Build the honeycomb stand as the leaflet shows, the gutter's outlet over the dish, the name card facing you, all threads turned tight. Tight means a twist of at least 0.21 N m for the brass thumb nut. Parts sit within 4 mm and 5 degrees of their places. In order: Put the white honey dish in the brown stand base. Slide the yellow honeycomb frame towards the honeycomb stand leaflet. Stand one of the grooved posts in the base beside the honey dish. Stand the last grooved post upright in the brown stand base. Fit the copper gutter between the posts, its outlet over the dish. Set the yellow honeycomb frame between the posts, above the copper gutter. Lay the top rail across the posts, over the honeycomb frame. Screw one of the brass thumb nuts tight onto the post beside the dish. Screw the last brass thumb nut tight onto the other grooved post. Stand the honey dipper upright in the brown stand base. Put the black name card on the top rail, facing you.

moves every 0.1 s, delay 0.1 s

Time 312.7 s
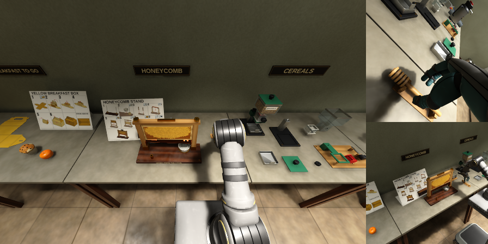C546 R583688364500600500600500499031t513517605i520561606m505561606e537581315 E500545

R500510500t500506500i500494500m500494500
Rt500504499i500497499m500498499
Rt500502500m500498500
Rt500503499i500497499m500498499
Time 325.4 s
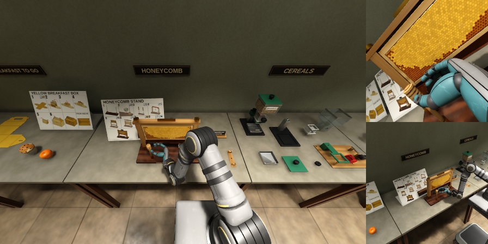C546 R460661356406501535535501594028t513519604i520560605m506560605e517591315 E500545

R502428499500500500500
R502428499
R506431500500500498500
R511438502499501495500
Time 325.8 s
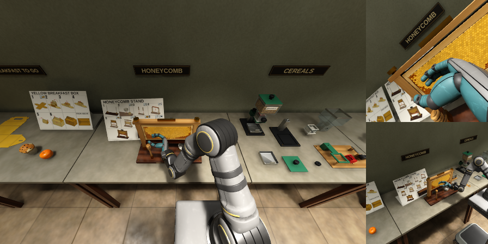C546 R461639356406501535535501594028t513519604i520560605m506560605e524572304 E500545

R518448504499501491500
R526458505498501486500
R534468507498502482500
R541476508497503479500
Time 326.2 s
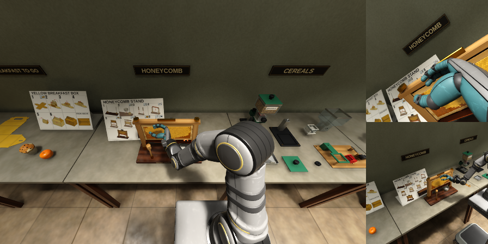C546 R466623357407511535536499593028t513519604i520560605m506560605e532558287 E500545

R545483509497503476500
R547485511497503475500
R548487511497503474500
R547487511497503474500
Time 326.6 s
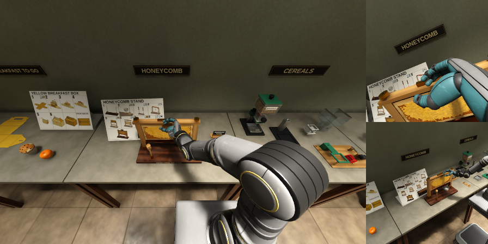C546 R480618360414535537537492593028t513519604i520560605m506560605e537552270 E500545

R547487511497503474500
R547487511497503474500
R547487510496503474500
R547487511497503474500
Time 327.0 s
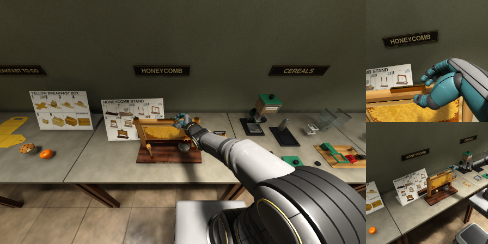C546 R495615363429559538536485592028t513519604i520560605m506560605e539551259 E500545

R548488511497504474500
R547488511497504475500
R547488511497504475500
R547488511496503475500
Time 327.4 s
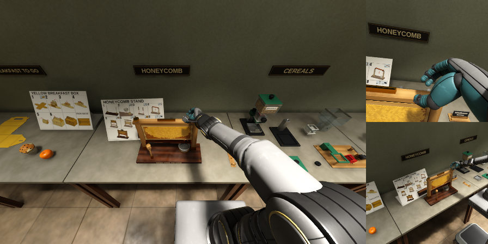C546 R510612366449577538535478591028t513519604i520560605m506560605e542551254 E500545

R547488511496503474500
R546488511496503474500
R545491512497503474500
R544496512496502475500
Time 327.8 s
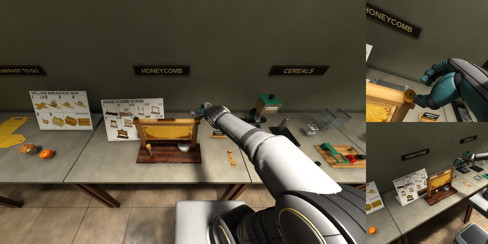C546 R525609369473590536531473591028t513519604i520560605m506560605e545551254 E500545

R542505514495501477500
R539517515493499479500
R536530518492498481500
R533543520490496483500
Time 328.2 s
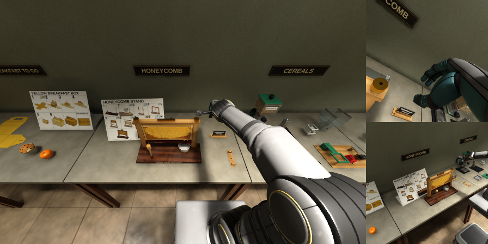C546 R539611373497595531524471593028t513519604i520560605m506560605e544551258 E500545

R530553521489495484500
R529559522488494485500
R528563522487494486500
R528564522487493486500
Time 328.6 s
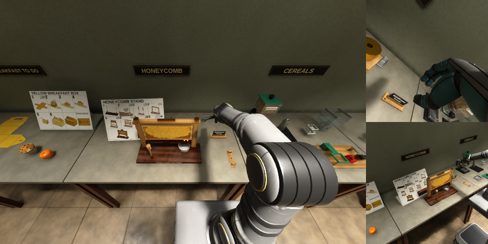C546 R548627379513597519514479597028t513519604i520560605m506560605e541552272 E500545

R527564523487493487500
R526563524488494487500
R524560528489494488500
R521556534491495490500
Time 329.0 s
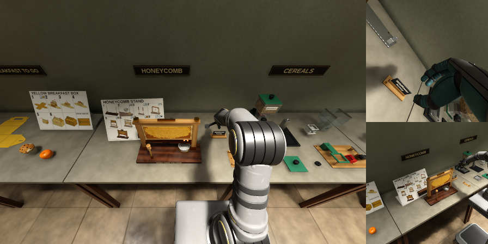C546 R557647386526596506505492600028t513519604i520560605m506560605e539558290 E500545

R515544532494496493500
R509528522
R504512511499499498500
hold
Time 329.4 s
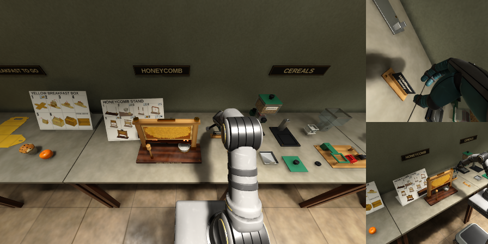C546 R562661394533594501501499600028t513519604i520560605m506560605e540569304 E500545

hold
hold
hold
R503511514
R505521526499500499500
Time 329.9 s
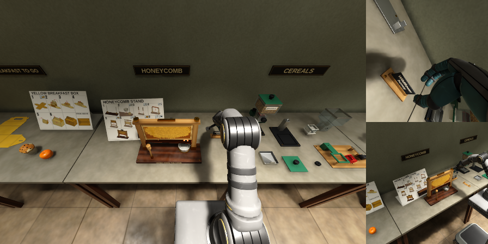C546 R562661395533594501501499600028t513519604i520560605m506560605e540570306 E500545

R506528533
R506526531
R505520522
R504515513
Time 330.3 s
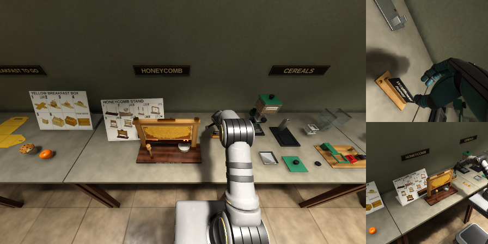C546 R564669404534594499501500600028t513519604i520560605m506560605e542579313 E500545

hold
hold
hold
hold
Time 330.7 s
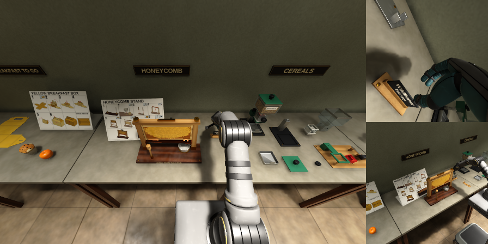C546 R565672407534594500501500600028t513519604i520560605m506560605e543583316 E500545

R501500500
hold
R502503500
R503508500500499500500
R505516500
R509525499
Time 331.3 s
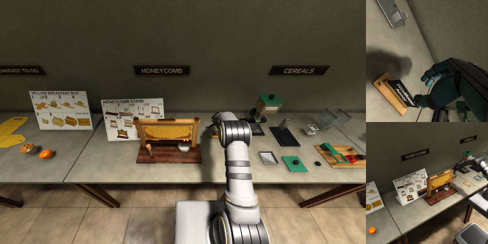C546 R565673407534594500501500600028t513519604i520560605m506560605e543584316 E500545

R510530499
R511530499
R509526500t500505500i500495500m500495500
R508519500i500490500
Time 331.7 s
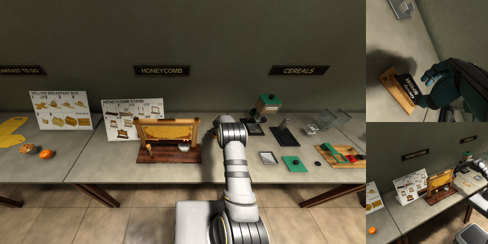C546 R568682406534594500500500600028t513519604i520560605m506560605e543589319 E500545

R505513500i500496500m500495500
Rt500504500i500495500m500495500
Ri500497500m500495500
Rt500503500
